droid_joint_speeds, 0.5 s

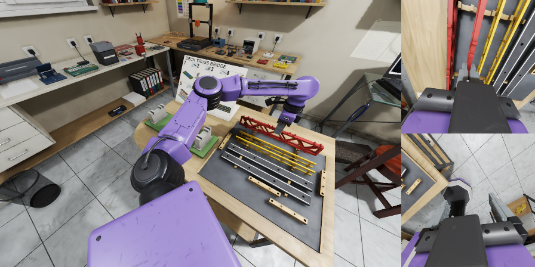R joints 164 55 41 115 92 113 -173, 398 -258 241, 0 0 -100, -1 -100 0, 94. L joints 108 41 72 72 -41 -108 0, 607 284 105, 1 0 -100, -89 -46 -1, 7. Torso joints 632. Head 62 47. Camera 88 69 548, 32 60 -73, 88 -47 0

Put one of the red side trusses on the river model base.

[0.00, 0.01, 0.00, 0.00, 0.00, -0.01, 0.00, 0.00, 0.40, 0.64, -0.09, 0.55, 0.19, -0.37, 0.15, 1.00, 0.002, 0.00, 0.00]
